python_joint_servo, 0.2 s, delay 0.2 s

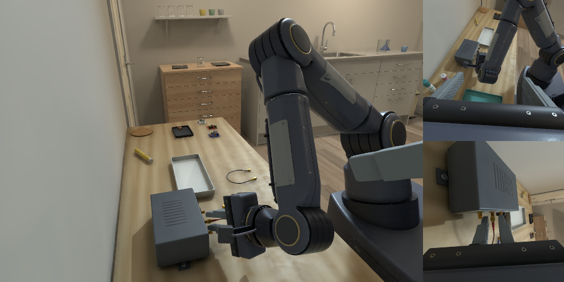R joints -15 55 16 109 90 -95 78, 474 -186 48, 39 -81 -45, -3 -50 87, 17. L joints -1 0 1 98 36 82 93, 376 113 332, 2 -83 -56, -99 -8 8, 110. Torso joints 447. Camera 606 258 431, -27 -88 -39, -95 30 -3
right.servo_j([-0.257, 0.957, 0.288, 1.895, 1.566, -1.661, 1.359])
right.gripper.move(0.017)
left.servo_j([-0.010, 0.000, 0.011, 1.710, 0.635, 1.425, 1.616])
left.gripper.move(0.110)
torso.move(0.447)

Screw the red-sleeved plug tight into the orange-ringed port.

right.servo_j([-0.255, 0.956, 0.290, 1.896, 1.567, -1.658, 1.359])
right.gripper.move(0.000)
